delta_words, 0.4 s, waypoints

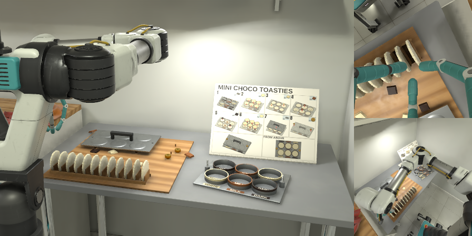R -435 490 1302, 0 100 0, -29 0 96, 22, tips 0 -17 199, 15 9 200, -15 8 200. Base. Camera 1421, 0 32 95, 100 -1 0

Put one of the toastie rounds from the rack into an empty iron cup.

R right 2 down 94 away 2 ccw 1 open 1t500500500i500500500m500500500 B500500500
